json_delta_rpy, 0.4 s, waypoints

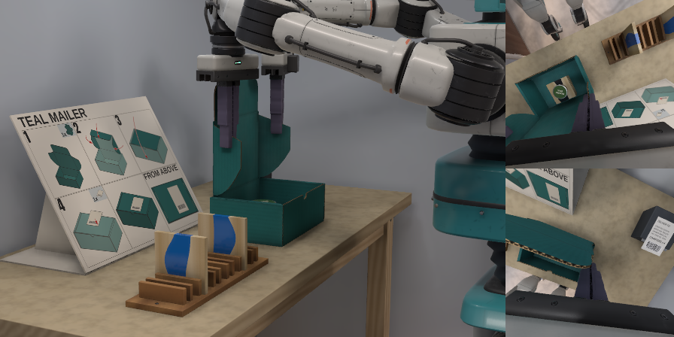R 568 -168 197, 0 0 -100, 31 -95 0, 2. L 552 61 198, 0 0 -100, 18 98 0, 2. Base. Camera -261 1375 423, 49 -85 -18, -87 -50 0

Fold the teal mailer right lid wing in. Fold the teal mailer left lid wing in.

{"right": {"position": {"x": -6.5, "y": 11.0, "z": -1.5}, "rotation": {"roll": 0.7, "pitch": -1.8, "yaw": -16.3}, "grip": 0.00}, "left": {"position": {"x": -4.8, "y": -11.2, "z": -1.5}, "rotation": {"roll": -0.4, "pitch": -2.0, "yaw": 16.0}, "grip": 0.00}, "base": {"forward": -0.3, "left": -0.1, "turn_left": 0.0}}
